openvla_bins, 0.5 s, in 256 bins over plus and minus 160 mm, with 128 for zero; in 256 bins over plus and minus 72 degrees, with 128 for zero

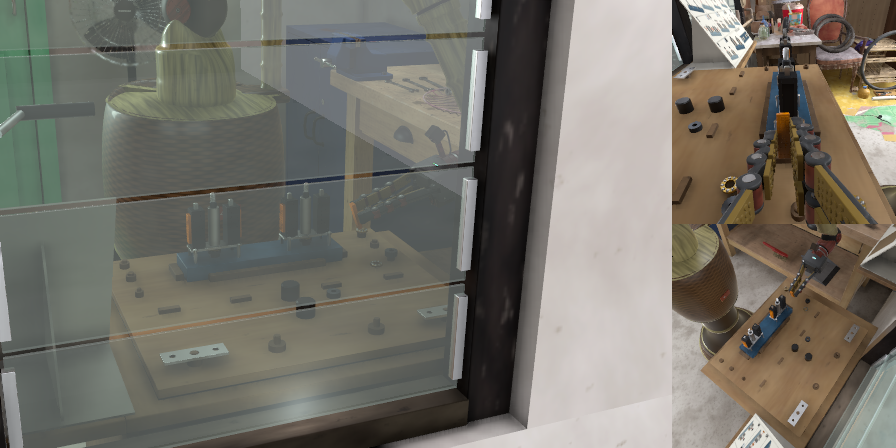R 52 -20 1549, -88 41 -25, -40 -32 86, 12. Base. Camera 596, 2 -94 -34

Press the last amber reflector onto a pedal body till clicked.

107 127 123 117 119 152 0 128 128 128
